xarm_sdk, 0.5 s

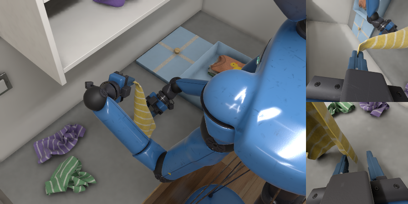R 545 -7 72, 27 82 -50, 95 -31 0, 44. L 509 89 435, 18 -85 -50, -10 49 -87, 2. Base. Camera -55 649 1333, 39 -48 -79, -77 -64 1
right.set_servo_cartesian([544.7, -7.2, 71.8, 179.6, -60.0, 72.6])
right.set_gripper_position(402)
left.set_servo_cartesian([509.2, 88.6, 434.8, -120.0, 0.0, -168.0])
left.set_gripper_position(17)
base.move(0.0, 0.0, 0.0)

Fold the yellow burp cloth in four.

right.set_servo_cartesian([549.9, 7.9, 66.5, 179.6, -60.0, 72.6])
left.set_servo_cartesian([509.1, 88.6, 434.9, -120.0, 0.1, -168.0])
left.set_gripper_position(0)
base.move(0.0, 0.1, 0.0)
